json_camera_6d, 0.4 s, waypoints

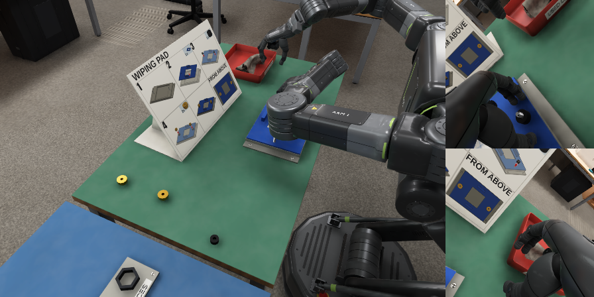R 183 -326 1142, -1 70 71, -91 -30 29, 50, tips 15 14 124, 24 79 125, 7 79 125, -10 41 66, -22 39 59. L 253 -165 1129, -1 70 71, 82 41 -40, 52, tips 15 -13 125, 24 -80 126, 6 -80 125, -10 -40 64, -22 -40 58. Base. Camera 720, 0 -71 -71
{"right": {"position": [0.183, -0.326, 1.142], "rotation": [-0.423, 0.640, -0.641, -0.906, -0.305, 0.294], "gripper": 0.050, "thumb": [0.015, 0.014, 0.124], "index": [0.024, 0.079, 0.125], "middle": [0.007, 0.079, 0.125], "ring": [-0.010, 0.041, 0.066], "little": [-0.022, 0.039, 0.059]}, "left": {"position": [0.253, -0.165, 1.129], "rotation": [0.568, -0.582, 0.582, 0.823, 0.406, -0.397], "gripper": 0.052, "thumb": [0.015, -0.013, 0.125], "index": [0.024, -0.080, 0.126], "middle": [0.006, -0.080, 0.125], "ring": [-0.010, -0.040, 0.064], "little": [-0.022, -0.040, 0.058]}, "base": [0.000, 0.000, 0.000]}

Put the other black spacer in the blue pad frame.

{"right": {"position": [0.183, -0.326, 1.142], "rotation": [-0.423, 0.640, -0.641, -0.906, -0.305, 0.293], "gripper": 0.050, "thumb": [0.015, 0.014, 0.124], "index": [0.023, 0.079, 0.125], "middle": [0.007, 0.079, 0.125], "ring": [-0.010, 0.041, 0.066], "little": [-0.021, 0.039, 0.059]}, "left": {"position": [0.252, -0.172, 1.119], "rotation": [0.568, -0.582, 0.582, 0.823, 0.406, -0.397], "gripper": 0.052, "thumb": [0.015, -0.013, 0.124], "index": [0.024, -0.080, 0.126], "middle": [0.006, -0.080, 0.125], "ring": [-0.010, -0.040, 0.066], "little": [-0.021, -0.039, 0.059]}, "base": [0.000, 0.000, 0.000]}
